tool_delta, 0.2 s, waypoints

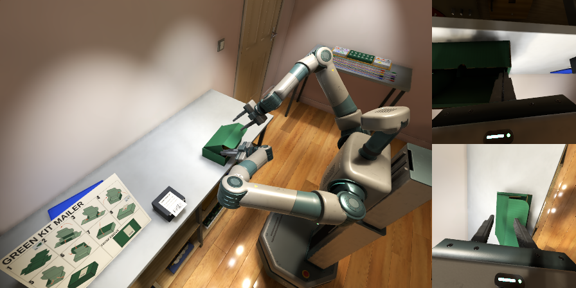R 161 772 889, -49 82 29, 68 57 -46, 56. L 75 886 767, -76 49 42, -43 10 -90, 2. Base. Camera 1845, 3 73 68, 100 -4 0

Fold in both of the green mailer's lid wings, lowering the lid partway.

R463505506500500493500 L500501500500500500501 B500500500
